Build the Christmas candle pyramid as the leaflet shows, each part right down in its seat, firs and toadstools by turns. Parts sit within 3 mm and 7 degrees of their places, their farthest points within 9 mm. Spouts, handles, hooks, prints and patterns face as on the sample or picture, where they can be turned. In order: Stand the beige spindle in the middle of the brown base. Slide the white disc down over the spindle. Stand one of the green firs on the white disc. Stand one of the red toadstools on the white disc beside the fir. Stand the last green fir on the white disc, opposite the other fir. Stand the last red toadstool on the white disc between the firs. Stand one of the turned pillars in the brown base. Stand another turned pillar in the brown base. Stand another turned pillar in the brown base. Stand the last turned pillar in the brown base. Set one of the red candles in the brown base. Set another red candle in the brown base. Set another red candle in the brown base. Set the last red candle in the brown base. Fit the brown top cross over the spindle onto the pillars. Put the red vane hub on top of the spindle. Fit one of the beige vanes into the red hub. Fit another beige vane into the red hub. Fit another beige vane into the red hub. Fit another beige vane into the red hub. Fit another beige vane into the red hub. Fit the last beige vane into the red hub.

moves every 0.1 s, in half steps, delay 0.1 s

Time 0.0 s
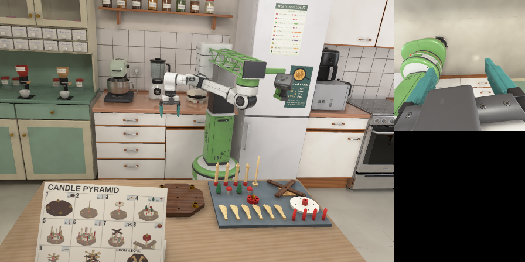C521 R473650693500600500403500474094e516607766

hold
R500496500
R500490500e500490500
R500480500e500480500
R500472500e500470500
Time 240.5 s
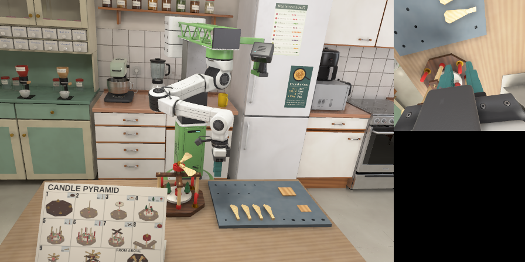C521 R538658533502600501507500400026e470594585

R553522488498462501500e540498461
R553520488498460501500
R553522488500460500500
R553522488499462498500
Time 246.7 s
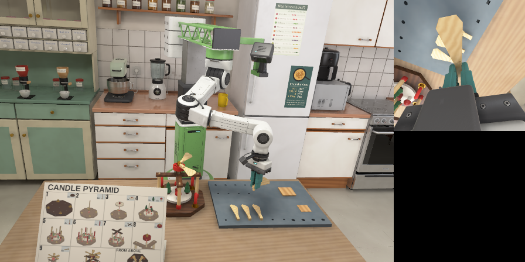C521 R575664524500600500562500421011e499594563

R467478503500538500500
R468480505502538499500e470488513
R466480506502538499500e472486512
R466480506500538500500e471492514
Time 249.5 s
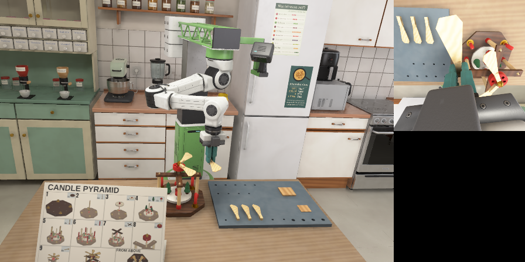C521 R528643535500600499404500474011e464592591

R469494511500538500500
R469494511500538500500
R470494513500538500500
R470496513500538500500
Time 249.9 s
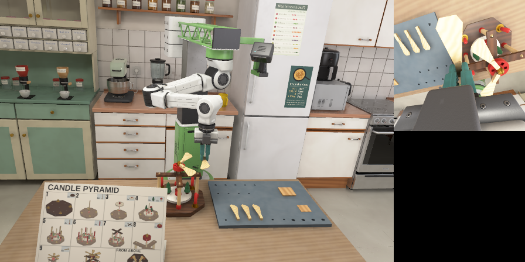C521 R520642537500600500400500505011e460593598

R470498513500538500500
R469498511501538502500
R470496513501538502500e485496525
R470498513500536500500
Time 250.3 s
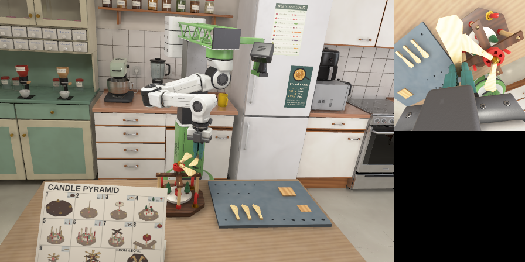C521 R514642540500600500406500534011e457593603

R470498513500536500500
R470498513500538500500e486492527
R469498514500538500500e481468527
R469500514500538500500e485474525
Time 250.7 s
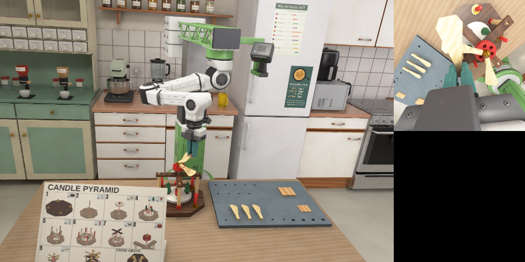C521 R507641543500600500419500558011e454591609

R471500514500538500500e489492525
R471500514500538500500e490500527
R471502514500538500500e489504529
R471502514500538500500e491506528
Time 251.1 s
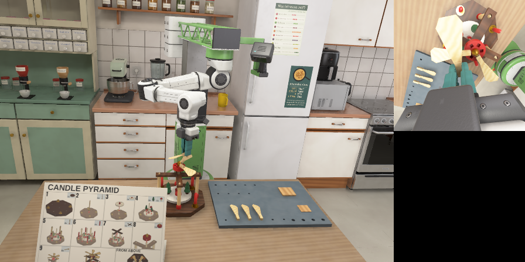C521 R501642546500600500438500579011e451590615

R471502514500538500500e494506525
R470502515500538500500e493506527
R471502514500538500500e493506527
R471504514500538500500
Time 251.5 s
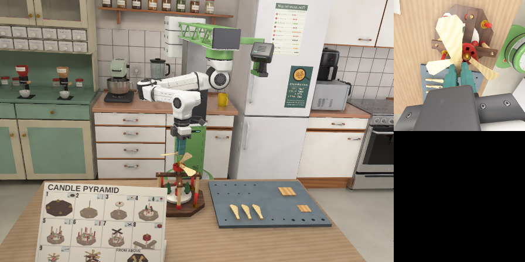C521 R495642549500600500463500593011e449591621

R472508516501538502500
R474524515501534502500
R481540511500526500500
R488542507500514500500
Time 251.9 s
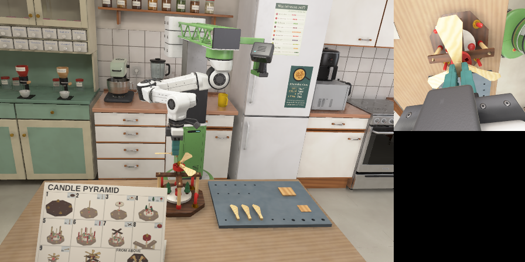C521 R490647552500600500487500599011e449596627

R495532503500506500500
R498518501
R500506500
hold
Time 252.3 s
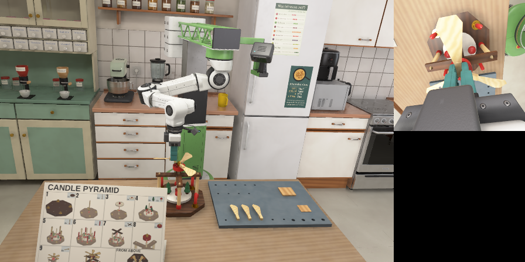C521 R489652552500600500490500599011e449599628

hold
R502508499499500498500
R502518499498498497500
R500520500e500504504
R500516500e501504502
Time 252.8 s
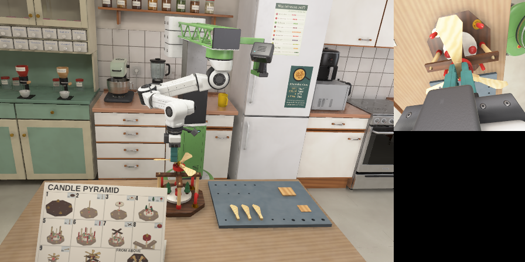C521 R489654552501600500489501599011e450600629

R500508500e502504499
hold
hold
R498504501502500487500
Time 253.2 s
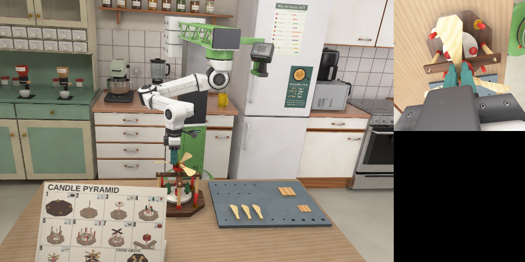C521 R489656552501600500489501599011e450601629

R497508499502500476500
R497510499504500472500
R498510501503500473500
R500512500502500483500
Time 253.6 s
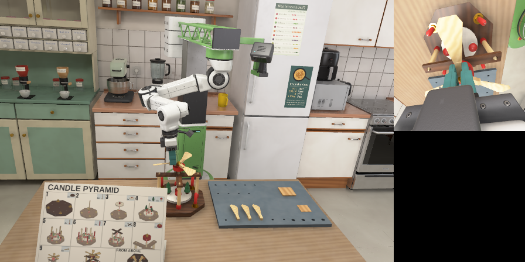C521 R489657552517599502489500599011e450604632

R503516501
R505518501
R504518502
R503512501
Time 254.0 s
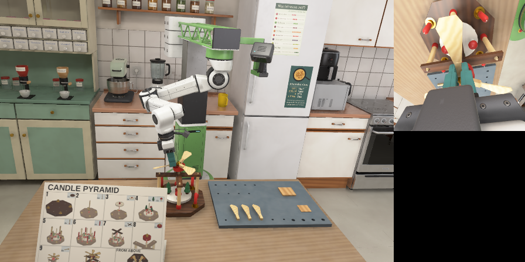C521 R489659552522597502489500599011e451606633

R503508501501500502500
R504504500499500514500
R503498501497500527500e496478481
R503494501497500534500
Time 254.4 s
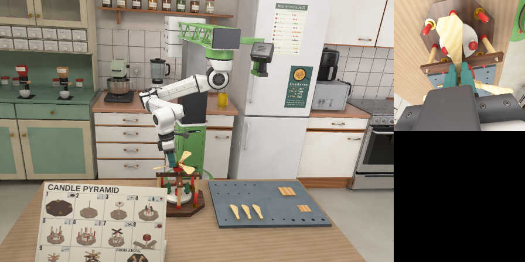C521 R489660552517599501489500599011e450604631

R501492502497500534500
R500494500497500523500
hold
hold
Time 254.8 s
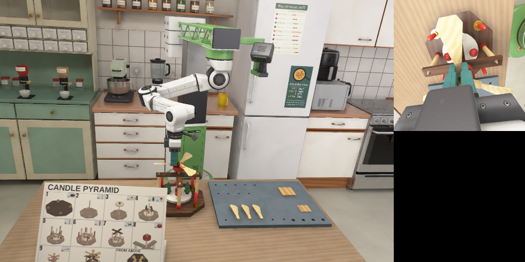C521 R489658552498600500489500599011e450601628

R500500500500500500510
R500500500500500500506
hold
hold
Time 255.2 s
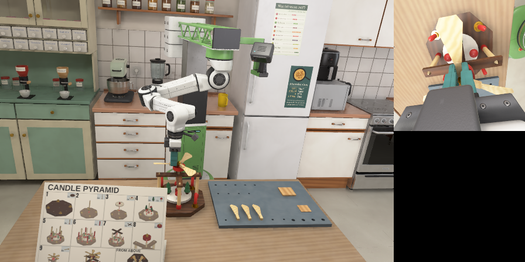C521 R489658552498600499489500599020e450601628

hold
hold
hold
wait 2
R500486500
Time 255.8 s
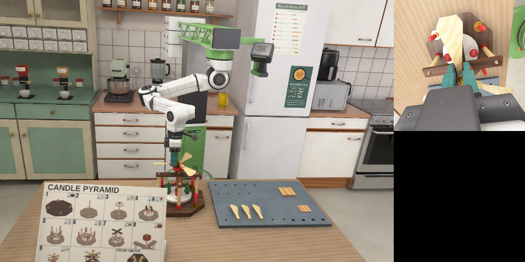C521 R489658552498600499489500599017e450601628

R500470500501498502500
R503448498501494502500
R507434496501488502509e492456486
R511440491499478503500
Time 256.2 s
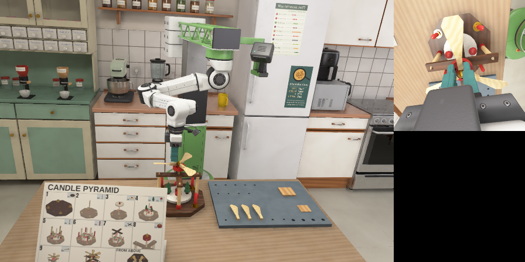C521 R490648551497600500485500599017e449595626

R515458486499468503500
R519480484499464503500
R519492484499462503500
R519498484499462503500
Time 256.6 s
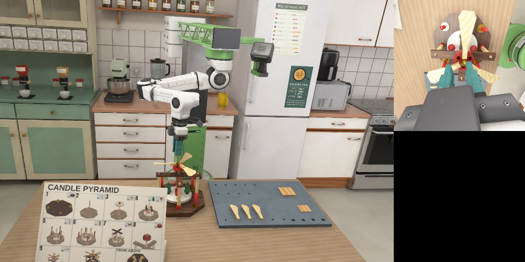C521 R493643548495600498464500593026e449591622

R519500484498462504500
R520500483498462504500e503492482
R520500483498462504500e503490482
R520502483498462504500e503492485
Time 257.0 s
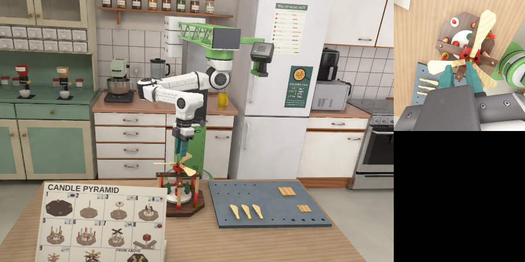C521 R498643544493600495436500577026e450589617

R520502486497462502500e504494486
R520500486497462502500
R521502485497462502500
R521502485497462502500
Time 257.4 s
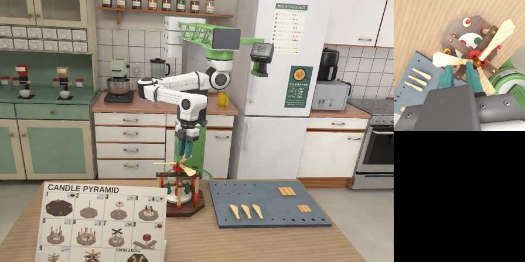C521 R501643542493599491419500559026e451588614

R521504485497462502500
R521504485497462502500
R521504485496462500500
R520504486496462500500e504496491
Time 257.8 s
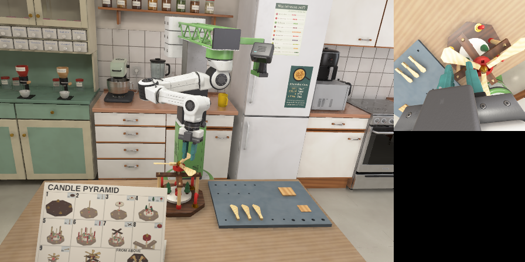C521 R506644538495599487406500533026e452588611

R520504486496462500500e504494491
R522504487496462500500e504498491
R523506489496464500500e504500491
R522506487496464500500
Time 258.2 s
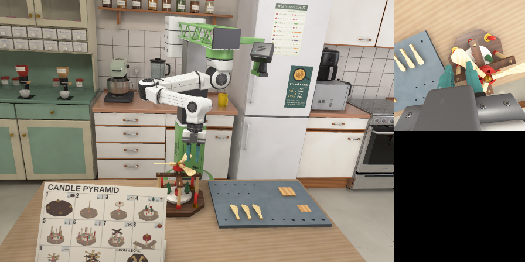C521 R511645535500598482400500502026e453588609

R522506487496462500500
R521508488496462500500
R522508490496462498500
R522508490496462498500
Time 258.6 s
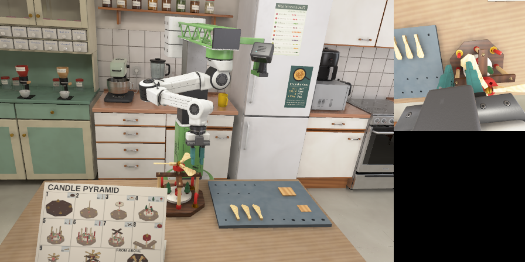C521 R516647532505598480403500474026e454589607

R523506489496462498500
R523508489495462499500
R522508490495462499500e506500490
R523510491496462498500e506496487
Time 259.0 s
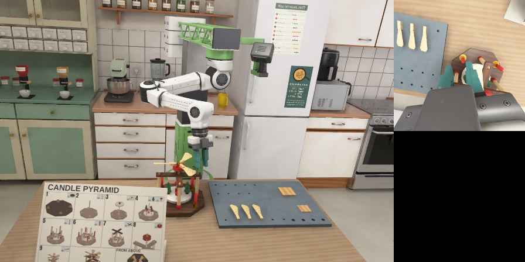C521 R521649530512597479415500448026e455590605

R523508491496462498500
R523510491496462498500
R523510491498462497500
R524510493498462497500
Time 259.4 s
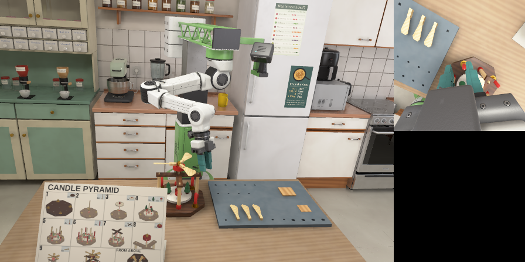C521 R526651528520596482433500426026e457590603

R524510493498462497500
R524512493498464497500
R524512493498464497500
R522512494498462497500e511500482
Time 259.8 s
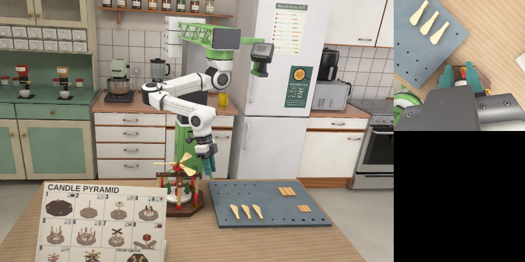C521 R531654527526596487456500410026e459591599

R522512494498462497500e513498479
R522514494498462497500e515502478
R523514496500462496500e516506477
R521514497500462496500e516506479
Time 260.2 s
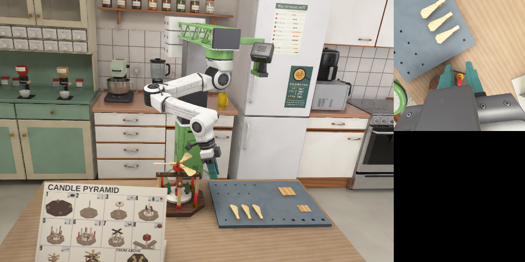C521 R536657525532595495483500401026e462592594

R521514497500462496500
R523514496500462496500
R523514496500462496500
R521514497500462496500
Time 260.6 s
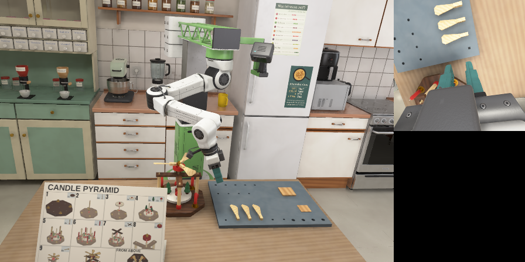C521 R540660524535593504512500401026e467594589

R520516498501462497500
R521516497501462497500
R521516497501462497500e530504468
R520518498501462497500e532502467
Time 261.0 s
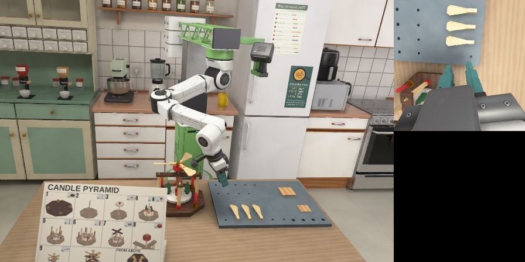C521 R545664524535593515539500408026e473596583

R518518499502462496500e533504469
R520518498502462496500
R520518498502462496500
R520518498502462496500
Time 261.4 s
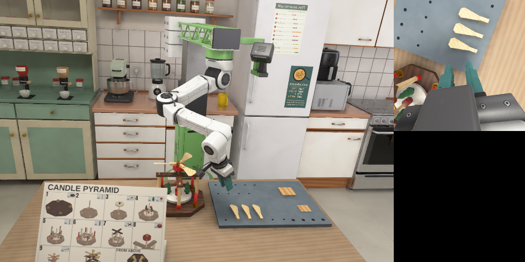C521 R549668523532591526564500423026e480597576

R518518499502462496500
R518518499503462498500
R518520499502462499500
R518520499502464499500e546500471
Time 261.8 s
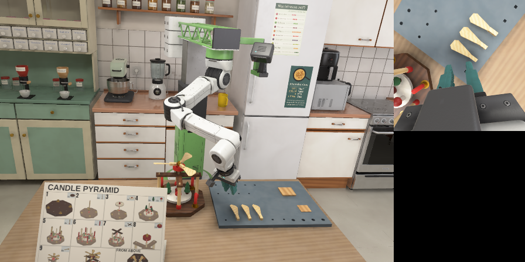C521 R553672523524590536583500444026e490600570

R518520499503464498500
R517520497503462498500
R518522499503462498500
R518522499503462498500
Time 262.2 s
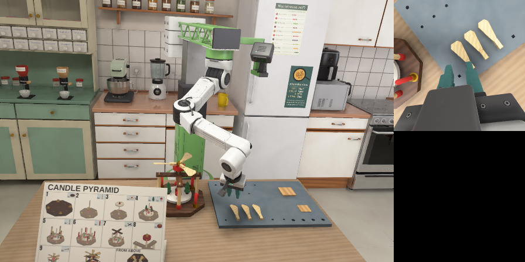C521 R556676523516589543594500466026e498600566

R517522497503462501500
R515524498503462501500
R515530498504464500500e560508484
R513546499503468501500e562516487
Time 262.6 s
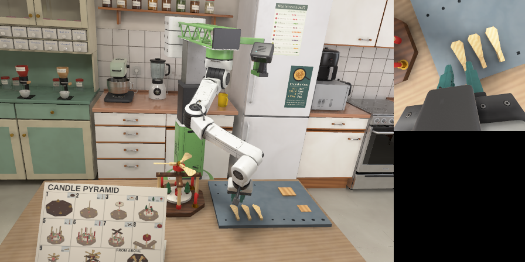C521 R560682522502587549600500496026e513603561

R512558497503474501500e562526496
R506552499500484500500e544526500
R503536501
R500516500
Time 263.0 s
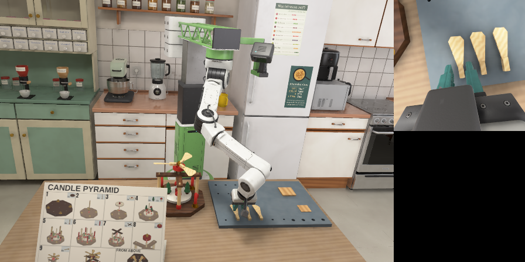C521 R562692522495587550600500509026e522607560

R500506500
hold
hold
R500506500
R500514500
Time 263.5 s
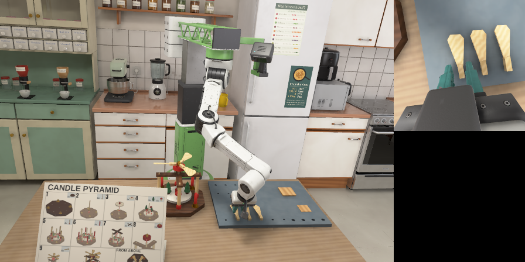C521 R562694522495587549600500509026e523609560

R501524502
R500528500
R500526500
R500518500
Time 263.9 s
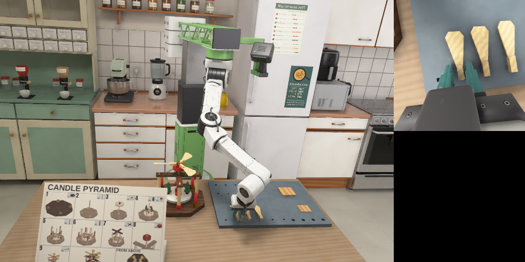C521 R562699522495587550600500509026e527612561

R500508500500498500500
hold
hold
R500498500500500500474
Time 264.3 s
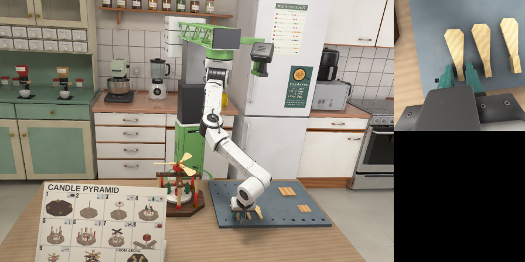C521 R562701522495587550599500510026e528613561

hold
hold
hold
hold
hold
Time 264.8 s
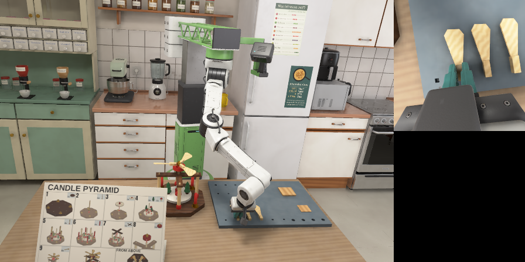C521 R562700522495587550599500510011e528613561

R500498500
R500488500
R498472501
R495448503e463470492
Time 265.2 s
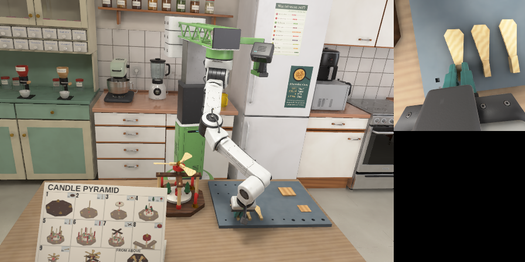C521 R562698522495587550599500510011e526611561

R490428506e450458490
R472418516500496500500e427454498
R455418526502492499500e414456508
R438424536502488499500e408458517
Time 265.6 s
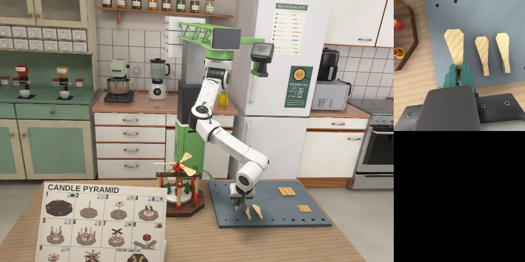C521 R558684524494587549599500512011e516604560

R427434542502486499500e409458523
R421438544503484501500e415462529
R421440544501484502500e418462534
R421442544500484500500e424444533
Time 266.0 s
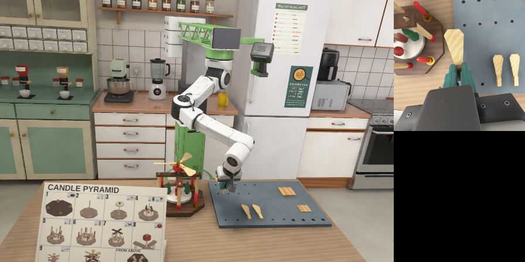C521 R540668534488587548597500524011e492593567

R418444543502484499500e430428534
R418444543503484501500e436434537
R418446543501484502500e435448547
R417450544500482500500e438458552
